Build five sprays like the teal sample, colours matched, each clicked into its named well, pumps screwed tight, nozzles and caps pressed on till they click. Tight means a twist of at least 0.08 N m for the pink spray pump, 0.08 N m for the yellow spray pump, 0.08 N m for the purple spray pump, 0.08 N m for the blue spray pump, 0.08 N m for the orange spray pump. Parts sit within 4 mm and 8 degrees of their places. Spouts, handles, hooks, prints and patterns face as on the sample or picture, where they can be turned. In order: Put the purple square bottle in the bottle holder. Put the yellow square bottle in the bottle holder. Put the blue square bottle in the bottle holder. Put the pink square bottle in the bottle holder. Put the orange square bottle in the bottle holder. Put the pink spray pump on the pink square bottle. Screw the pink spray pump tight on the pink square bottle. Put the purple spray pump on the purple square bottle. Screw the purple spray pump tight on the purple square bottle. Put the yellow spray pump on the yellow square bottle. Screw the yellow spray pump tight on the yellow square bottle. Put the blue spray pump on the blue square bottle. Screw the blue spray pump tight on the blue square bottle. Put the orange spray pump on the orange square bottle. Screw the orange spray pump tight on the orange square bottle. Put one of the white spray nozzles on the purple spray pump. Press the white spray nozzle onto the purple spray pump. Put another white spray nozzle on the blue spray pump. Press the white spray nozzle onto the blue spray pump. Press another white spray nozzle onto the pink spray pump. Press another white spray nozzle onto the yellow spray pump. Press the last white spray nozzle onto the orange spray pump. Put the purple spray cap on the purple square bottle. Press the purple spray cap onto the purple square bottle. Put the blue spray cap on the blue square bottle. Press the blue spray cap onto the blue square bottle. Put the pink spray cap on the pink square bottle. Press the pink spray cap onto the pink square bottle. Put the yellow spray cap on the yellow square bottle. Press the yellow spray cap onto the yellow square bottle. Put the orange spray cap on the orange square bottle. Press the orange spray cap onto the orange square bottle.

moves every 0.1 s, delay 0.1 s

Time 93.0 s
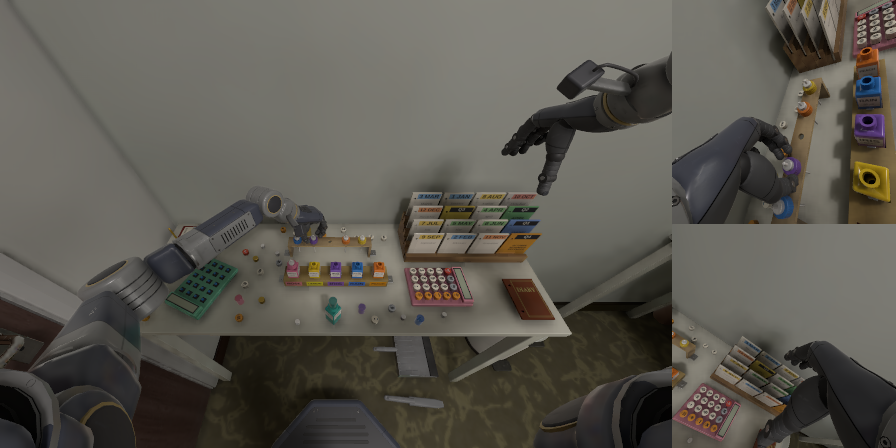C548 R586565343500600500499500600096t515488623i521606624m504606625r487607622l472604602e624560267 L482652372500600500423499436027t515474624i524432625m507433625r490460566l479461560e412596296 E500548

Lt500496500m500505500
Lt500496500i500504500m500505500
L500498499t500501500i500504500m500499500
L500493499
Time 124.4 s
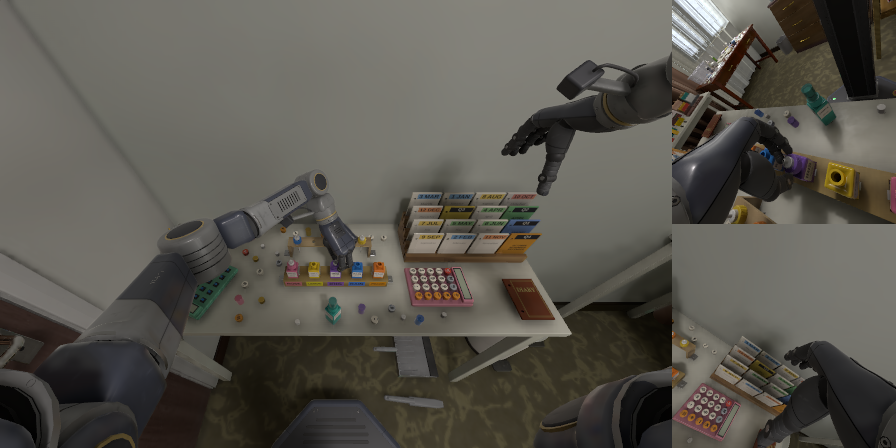C548 R586565343500600500499500600096t515488623i521606624m504606625r487607622l472604602e624561267 L501650348501600500434501575021t509471624i524432625m506438624r490457556l478458551e440587311 E500548

Lr500502507l500502504
hold
L499499499500497500500t501500501r500500504l500500502
L497499498500480501500r500500502
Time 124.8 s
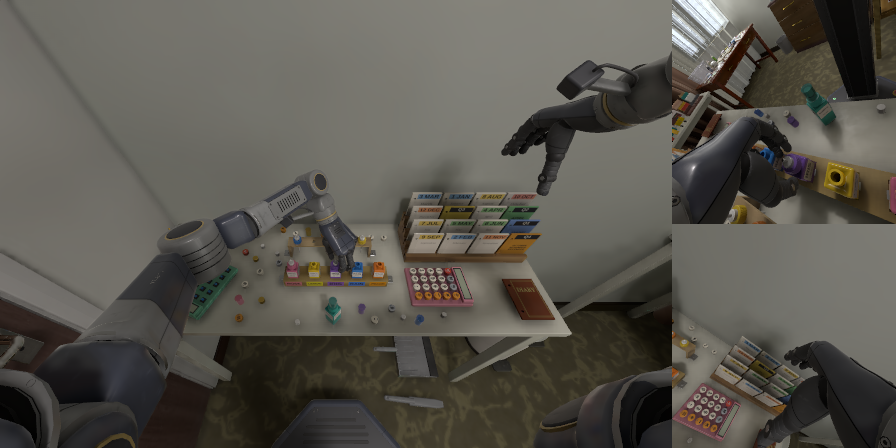C548 R586565343500600500499500600096t515488623i521606624m504606625r487607622l472604602e624561267 L501650348500600500433500575035t514478624i524428626m506429625r490459562l478460555e440587311 E500548

L495498497501462501500r500500502l501500502
L496498496501454500500t501500500e449516478
L498498497500452499500r500500502l500500502e456512477
L499498499500453499500l500500502
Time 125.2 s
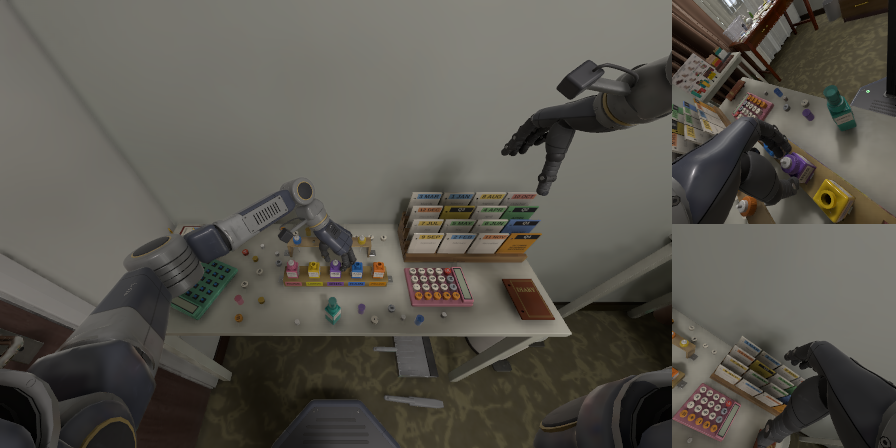C548 R586565343500600500499500600096t515488623i521606624m504606625r487607622l472604602e624560267 L500650347499600501407499536035t514478625i524428626m506429625r490459565l479460557e424592305 E500548

L501498499500456499500
L501498498500458499500e484513482
L500498498500459499500
L500495499500467500500
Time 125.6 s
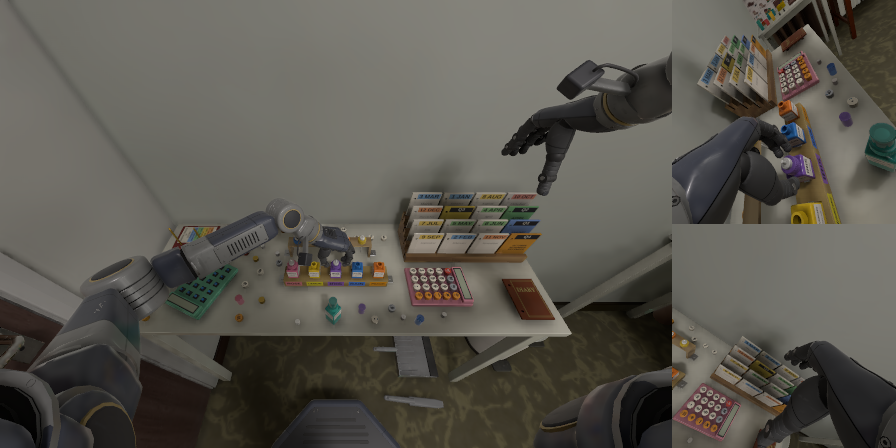C548 R586565343500600500499500600096t515488623i521606624m504606625r487607622l472604602e624561267 L500650347500600500405500470035t515478625i524428626m506429625r490459566l478460559e412597296 E500548

L499488500500483500500
L500478501500495500500
L503466505500498500500
L510467512500498500500
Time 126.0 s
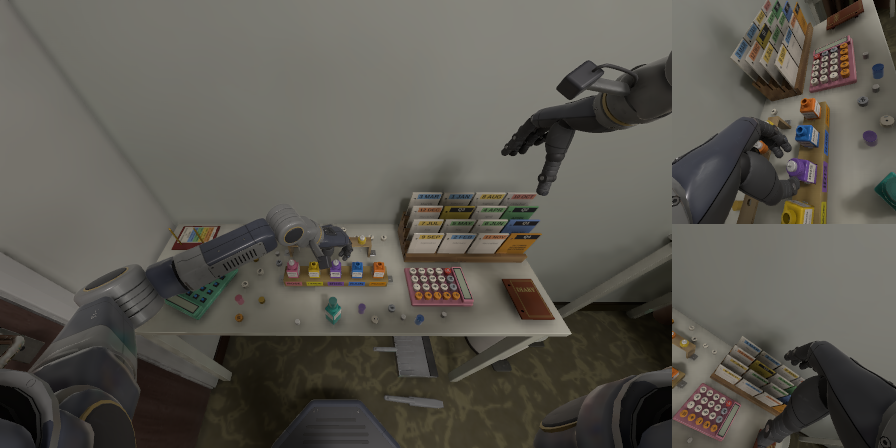C548 R586565343500600500499500600096t515488623i521606624m504606625r487607622l472604602e624561267 L500646347500600500418500442035t515478625i524428626m506429625r490459566l478460559e411598295 E500548

L520481523500498500500
L527494531500497500500
L530500534500497500500
L529505534500498500500
